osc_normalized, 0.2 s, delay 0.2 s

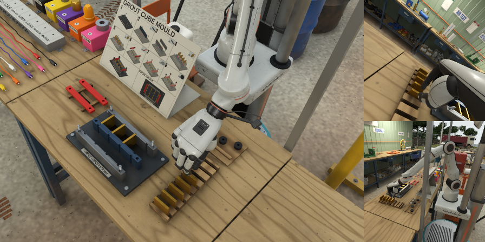R 605 258 96, 10 -2 -99, 100 -1 10, 2, tips 22 50 176, 22 83 178, 9 62 105, -14 57 94, -30 55 84. Base. Camera 1090 584 1011, -50 -40 -77, -69 72 7

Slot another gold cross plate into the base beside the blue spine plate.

[0.000, 0.000, -0.002, 0.005, 0.001, 0.005, 0.97, 0.000, 0.000, 0.000, 0.000, 0.000, 0.000, 0.000, 0.000, 0.000, 0.000, 0.000, 0.000, 0.000, 0.000, 0.000, 0.000, 0.000, 0.000]
